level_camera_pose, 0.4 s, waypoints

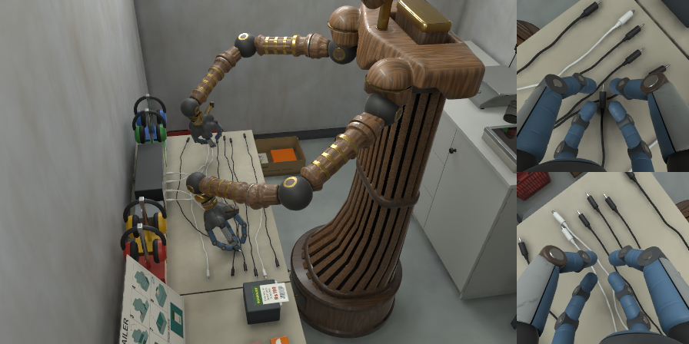R -214 1285 1819, 24 87 42, 33 34 -88, 30, tips 0 -25 179, 25 0 179, 0 25 179, -25 0 178. L -77 1337 1203, 49 82 -29, 14 -41 -90, 34, tips 0 26 179, 26 0 179, 0 -27 179, -27 0 179. Base. Camera 1381, 0 63 77, 100 -1 0
R447821705524587542533534412030t500500500i500500500m500500500r500500500 L481834551549582471514459410034t500500500i500500500m500500500r500500500 B500500500

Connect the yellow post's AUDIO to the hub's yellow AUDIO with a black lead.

R434816706511588547556533424030 L476836553562572468513451414034
